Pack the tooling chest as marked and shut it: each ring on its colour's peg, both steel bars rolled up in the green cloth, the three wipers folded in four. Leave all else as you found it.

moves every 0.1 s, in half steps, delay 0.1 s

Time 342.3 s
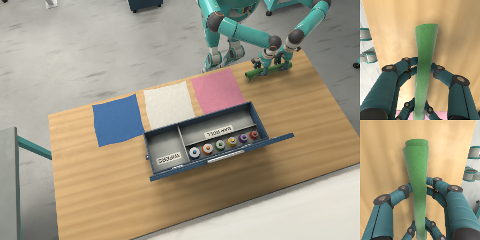C567 R618779447500600500472500596015t500482644i512514646m488514645e548714473 L647781457500600500528500404015t500524644i512492646m488492646e693726515

R500458500 L500458500
R500458500t500516494e502490503 L500458500e494472502
R500458500e503480508 L500458500
R500460500i500487495e502474511 L500458500
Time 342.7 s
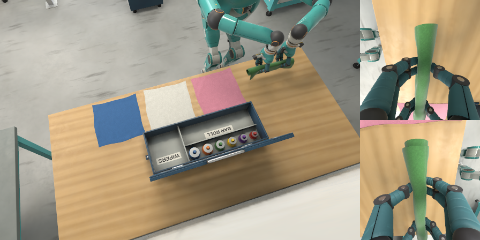C567 R618770447500600500472500596015t500482644i512514646m488514645e548710475 L647772456500600500528500404015t500524644i512492646m488492646e692721515

R500458500 L499458503
R500460500m500488496 L498460501
R500460500 L500460500
R500462500 L500462500
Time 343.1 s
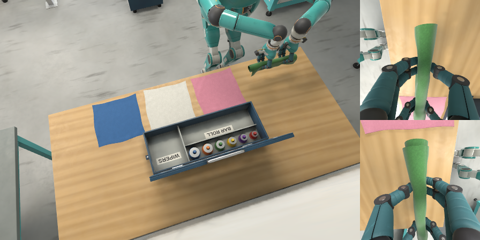C567 R618762447500600500472500596015t500482644i512514646m488514645e549706476 L647764456500600500528500404015t500525644i512492646m488493646e691717516

R501468502 L500468500
R501480502 L500478500
R500490500
hold
